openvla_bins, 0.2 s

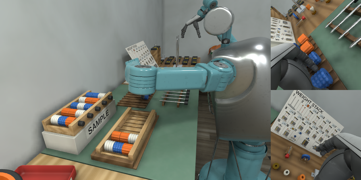R 379 -369 1195, 7 93 37, -80 -18 58, 96, tips 15 -12 123, 21 106 124, 4 106 125. L 55 26 1012, 7 93 37, -33 37 -87, 28, tips 15 -17 124, 15 -77 125, 6 -44 74. Base. Camera 447, -7 -93 -37

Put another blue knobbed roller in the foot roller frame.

128 128 128 128 128 128 255 128 128 128 128 128 128 128 128 128 128 129 128 128 128 128 76 128 128 128 128 128 128 128 128 128 128 128 128
